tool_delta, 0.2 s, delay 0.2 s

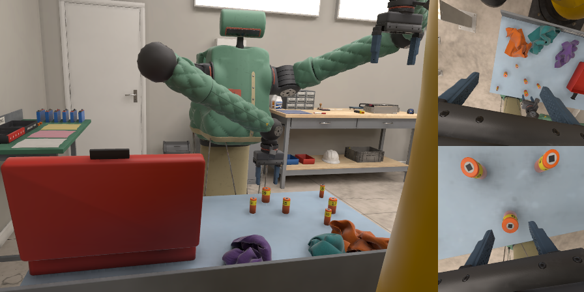R 205 418 1227, 0 100 0, -98 0 -21, 62. L 488 -48 950, 0 100 0, -97 0 -22, 110. Base. Camera 504, 1 22 97, 100 -4 0

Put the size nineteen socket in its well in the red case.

R501500504500500500500 L500500500500500500500 B500500500
